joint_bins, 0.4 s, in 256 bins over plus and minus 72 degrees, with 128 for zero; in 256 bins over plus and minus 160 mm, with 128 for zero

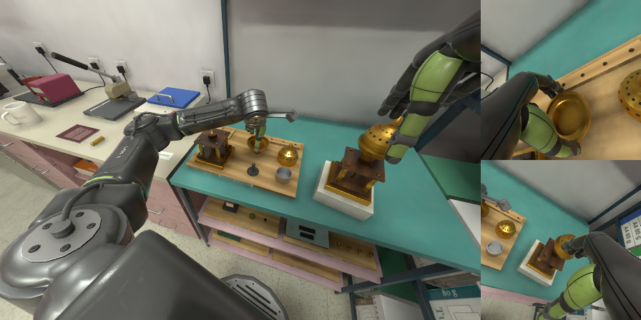R joints 138 28 -84 110 -77 97 -96, 358 -48 1196, 0 0 -100, 100 0 0, 96, tips 15 -12 123, 21 106 124, 4 106 125, -13 107 122, -28 104 102. L joints 74 45 -67 108 46 -95 72, 538 220 934, 0 0 -100, -94 -33 0, 79, tips 15 0 124, 24 -94 125, 6 -94 125, -10 -40 59, -21 -40 54. Torso joints 356. Camera 92 41 1326, 60 35 -72, 50 -87 0

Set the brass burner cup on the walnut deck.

128 128 128 128 128 128 128 255 128 128 128 128 128 128 128 128 128 128 128 128 128 128 128 140 126 130 126 137 119 125 171 128 128 128 128 128 128 128 128 128 128 127 126 128 127 127 127
